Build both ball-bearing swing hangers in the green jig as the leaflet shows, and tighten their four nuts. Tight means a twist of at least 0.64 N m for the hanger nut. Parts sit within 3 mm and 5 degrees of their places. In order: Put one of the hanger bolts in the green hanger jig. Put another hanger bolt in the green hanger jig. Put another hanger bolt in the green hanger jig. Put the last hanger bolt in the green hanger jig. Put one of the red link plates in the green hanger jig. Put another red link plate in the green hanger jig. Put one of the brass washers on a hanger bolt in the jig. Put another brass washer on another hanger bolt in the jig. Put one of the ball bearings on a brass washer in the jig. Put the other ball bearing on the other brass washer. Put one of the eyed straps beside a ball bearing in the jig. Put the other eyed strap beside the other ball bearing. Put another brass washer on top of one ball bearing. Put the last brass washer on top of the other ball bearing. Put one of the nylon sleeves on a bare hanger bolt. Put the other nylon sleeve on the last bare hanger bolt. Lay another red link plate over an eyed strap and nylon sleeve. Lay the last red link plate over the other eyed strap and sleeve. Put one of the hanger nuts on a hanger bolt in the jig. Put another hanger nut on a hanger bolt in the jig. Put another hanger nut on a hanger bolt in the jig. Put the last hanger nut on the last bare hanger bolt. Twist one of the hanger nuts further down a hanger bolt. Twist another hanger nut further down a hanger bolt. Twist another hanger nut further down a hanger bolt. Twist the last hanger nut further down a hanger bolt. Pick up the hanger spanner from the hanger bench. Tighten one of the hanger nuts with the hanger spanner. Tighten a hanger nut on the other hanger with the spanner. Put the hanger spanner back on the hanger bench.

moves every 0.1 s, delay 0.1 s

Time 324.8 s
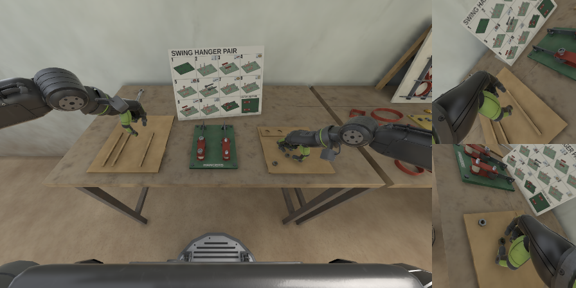C550 R570615332501600499431501572015t517526607i517568608m506543574r490540566l479539559e632546258 L435587343499600499474499404021t515479624i515428625m507456574r490460566l479461559e374534265 E500550

R500502499
hold
Rt500505500i500496501
hold
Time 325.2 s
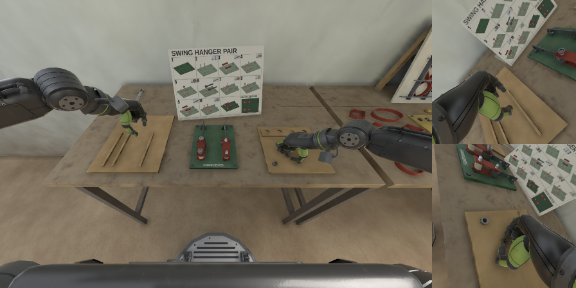C550 R570616332501600500430501572014t517526607i517568607m506543574r490540566l479539559e632546258 L435587343499600499474499404021t515479624i515428625m507456574r490460566l479461559e374534265 E500550

Ri500495501
Ri501495500
Ri501495500
Rt501501500i501495500
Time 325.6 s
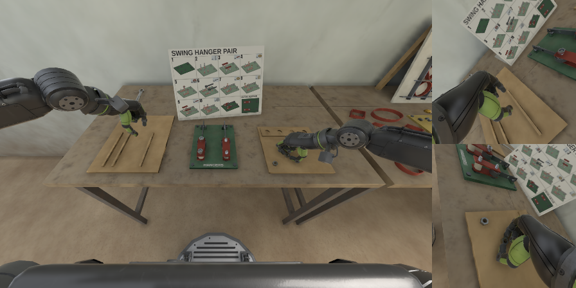C550 R570616332501600499430501572007t517531607i518562608m506543574r490540566l479539559e632546258 L435587343499600499474499404021t515479624i515428625m507456574r490460566l479461559e374534265 E500550

Rt500502500i500495501
Rt501500499i500499500
Rt500502498i500498498m500500498r500500498l500501498
Rm500500497r500500497l501500497
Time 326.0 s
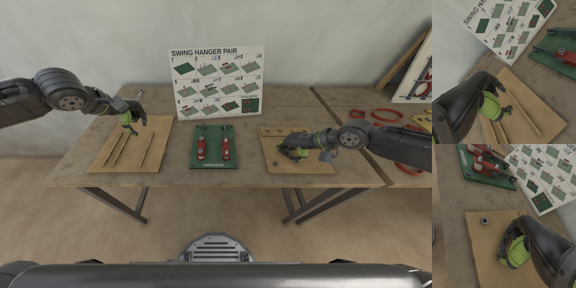C550 R570616332501600499430501572006t518531606i518560608m506543573r490540565l479539559e632546258 L435587343499600499474499404021t515479624i515428625m507456574r490460566l479461559e374534265 E500550

Rt500505499i500496499m500500497
R501497499t500503499m500500497r500500497l501501498
R501493499m500500497r500500497l500500498
R500490500i501496498m500500497l500500498
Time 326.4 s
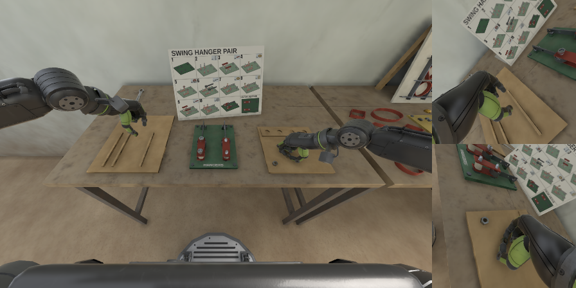C550 R570615331501600499430501572004t518532606i518560608m506543569r491540561l479539555e632546257 L435587343499600499474499404021t515479624i515428625m507456574r490460566l479461559e374534265 E500550

R499489500m500500497r500500497l500500498
R499492499
Rm500501497r499501498l500501499
hold
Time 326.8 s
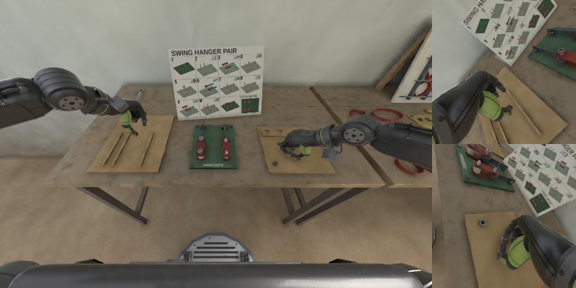C550 R570613331501600499430501572004t518532606i518560608m506544566r490540559l479540553e632546257 L435587343499600499474499404021t515479624i515428625m507456574r490460566l479461559e374534265 E500550

hold
R490491502500495500500r500501499l500501499
R479483504500490500500
R466482506500483500500
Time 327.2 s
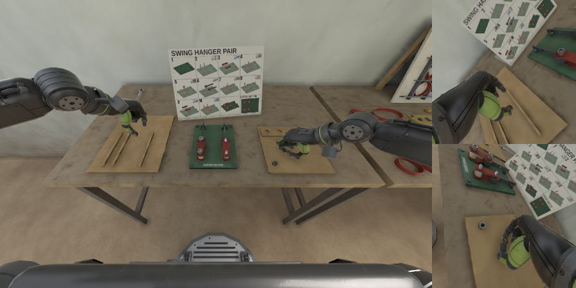C550 R564608333501600499423501564005t518532606i518560608m506544565r490541558l478541552e631544261 L435587343499600499474499404021t515479624i515428625m507456574r490460566l479461559e374534265 E500550

R456484508501478500500
R451487509501475500500
R450488509500474500500
R449489509500474500500
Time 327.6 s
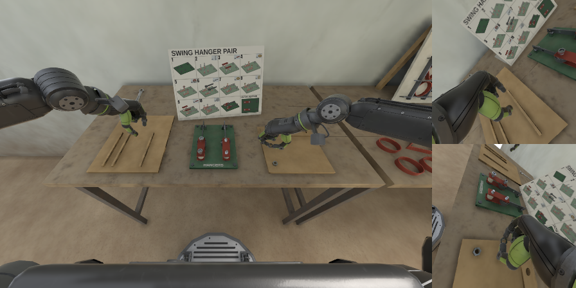C550 R543603337501600500405501530005t518532606i518560608m506544565r490541558l478541552e622540279 L435587343499600499474499404021t515479624i515428625m507456574r490460566l479461559e374534265 E500550

R449490509500474501500e464497545
R449492509500474501500e460500543
R450493509501474500500e457504540
R454496509501476500500e456506535
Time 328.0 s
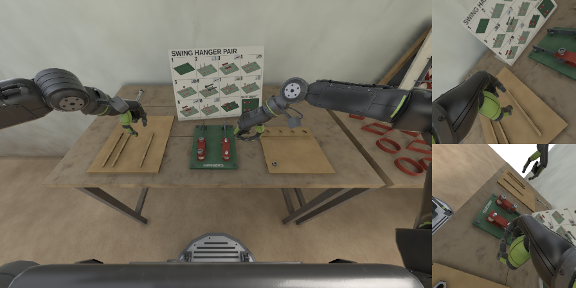C550 R520600341500600500400500491005t518532606i518560608m506544565r490541558l478541552e605540297 L435587343499600499474499404021t515479624i515428625m507456574r490460566l479461559e374534264 E500550

R461498508501480501500e458506529
R475504504501487501500
R488510501500494500500
R497508500500498500500
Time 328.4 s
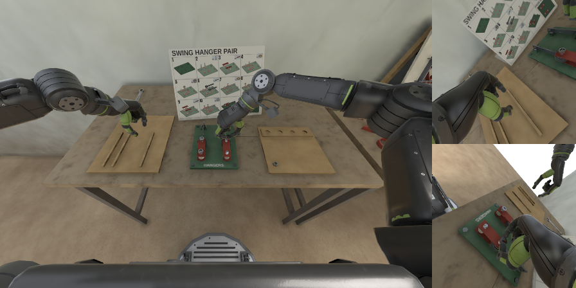C550 R511603343500600500403500475005t518532606i518560608m506544565r490541558l478541552e592543306 L435587342499600499474499404021t515479624i515428625m507456574r490460566l479461559e374534264 E500550

hold
hold
hold
hold
hold
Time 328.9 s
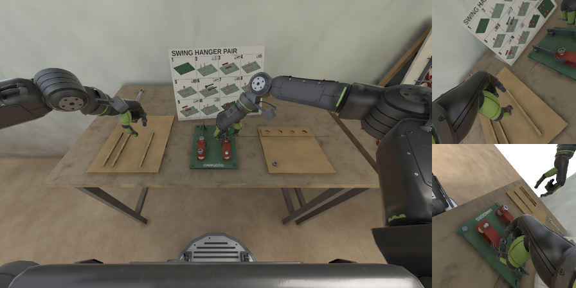C550 R511603343500600501403500474005t518532606i518560608m506544565r490541558l478541552e592544306 L435587342499600499474499404021t515479624i515428625m507456574r490460566l479461559e374534264 E500550

hold
R502498499t499502499i501495497r500501499
hold
hold
hold
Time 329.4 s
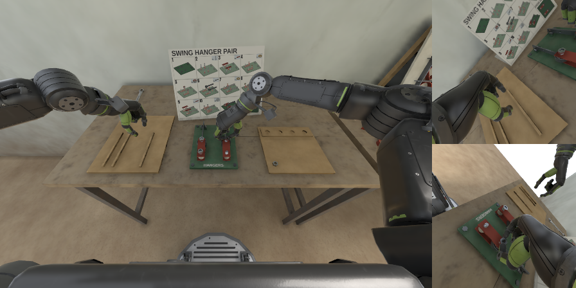C550 R511603343500600501403500475005t517532607i519560607m506544565r490542557l478541552e592544306 L435587342499600499474499404021t515479624i515428625m507456574r490460566l479461559e374534264 E500550

R498501501
R496503503499499499500
R497503502
R499502501
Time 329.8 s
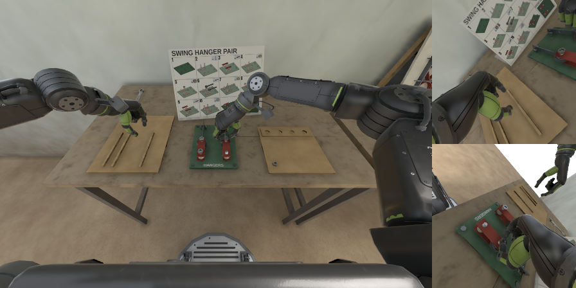C550 R510605344501600499404501474005t517532607i519560607m506544565r490542557l478541552e590544307 L435587342499600499474499404021t515479624i515428625m507456574r490460566l479461559e374534264 E500550

R500502500
R500502499
hold
R501503499
